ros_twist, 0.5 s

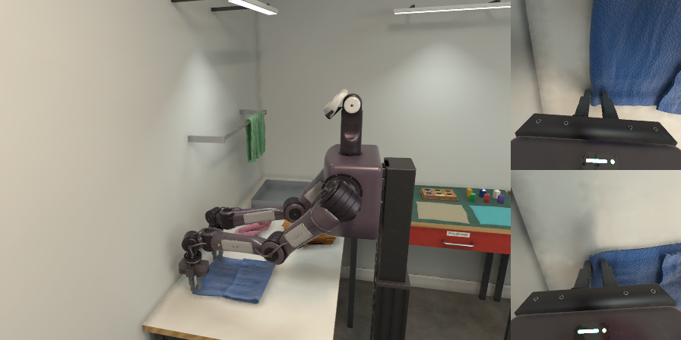R 624 -120 817, 0 0 -100, -100 0 0, 19. L 628 115 818, 0 0 -100, -100 0 0, 19. Base. Camera 40 1268 1713, 26 -92 -31, -97 -26 -4

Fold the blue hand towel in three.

right_twist: {linear: {x: -0.010, y: 0.000, z: -0.001}, angular: {x: 0.00, y: 0.00, z: 0.00}}
right_gripper: {position: 0.008}
left_twist: {linear: {x: -0.013, y: 0.000, z: -0.002}, angular: {x: 0.00, y: 0.00, z: 0.00}}
left_gripper: {position: 0.009}
cmd_vel: {linear: {x: 0.000, y: 0.000}, angular: {z: 0.000}}
